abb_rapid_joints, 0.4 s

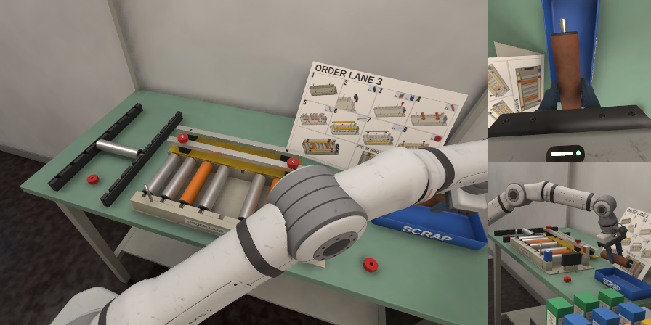R joints 49 50 48 16 71 29, 589 -527 115, 32 2 -95, -94 -13 -32, 35. Torso joints 387. Base. Camera 68 -235 616, 66 25 -71, 36 -93 1
MoveAbsJ [49.3,49.9,47.9,15.7,71.5,29.5], vmax, fine, tool0;
g_MoveTo 35.0;
Set_torso [387.1];
Set_base [0.0,0.0,0.0];

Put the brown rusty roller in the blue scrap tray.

MoveAbsJ [50.3,54.3,41.4,16.5,72.7,32.9], vmax, fine, tool0;
g_MoveTo 0.0;
